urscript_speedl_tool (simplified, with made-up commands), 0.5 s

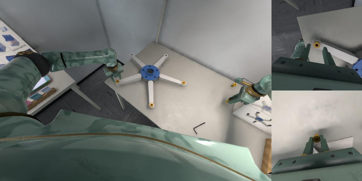R 623 554 216, 0 100 0, 65 0 76, 23. L -140 548 380, 1 100 0, 88 -1 47, 42. Base. Camera 616, 0 89 46, 100 0 0

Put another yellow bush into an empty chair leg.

right: speedl(in_tool([0.139, -0.013, -0.062, 0.00, 0.01, -0.26]), a=5)
right: rq_move(255)
left: speedl(in_tool([0.000, 0.000, 0.000, 0.00, 0.00, 0.00]), a=5)
left: rq_move(158)
set_base([0.000, 0.000, 0.000])
